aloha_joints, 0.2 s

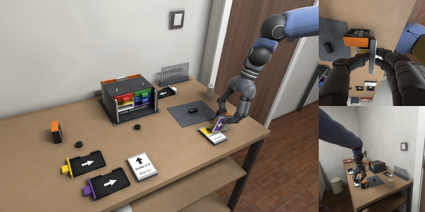R joints 106 64 -120 119 -57 9 -36, 626 -322 877, 1 33 -95, -100 1 0, 8, tips 0 -15 175, 15 16 177, -15 16 178. Torso joints 691. Base. Camera 187 274 1388, 70 -44 -56, -51 -86 4
[1.842, 1.124, -2.103, 2.083, -0.997, 0.152, -0.626, 0.05, 0.000, -0.015, 0.175, 0.015, 0.016, 0.177, -0.015, 0.016, 0.178, 0.691, 0.000, 0.000, 0.000]

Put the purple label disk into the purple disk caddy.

[1.864, 1.130, -2.088, 2.097, -1.022, 0.168, -0.610, 0.00, 0.000, 0.016, 0.158, 0.015, -0.010, 0.165, -0.015, -0.011, 0.165, 0.692, 0.000, 0.000, 0.000]
